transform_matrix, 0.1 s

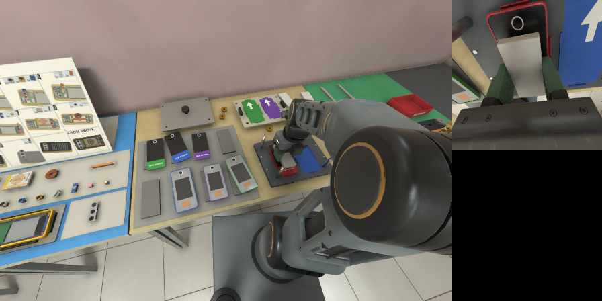R 342 -69 45, 0 0 -100, 17 -99 0, 42. Base. Head -4 54. Camera 13 161 548, 58 -4 -81, -7 -100 0
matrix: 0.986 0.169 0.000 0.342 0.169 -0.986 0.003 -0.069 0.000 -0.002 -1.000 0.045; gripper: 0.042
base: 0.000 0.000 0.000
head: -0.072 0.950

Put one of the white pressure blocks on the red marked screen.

matrix: 0.985 0.173 -0.004 0.342 0.173 -0.985 0.003 -0.070 -0.004 -0.004 -1.000 0.043; gripper: 0.035
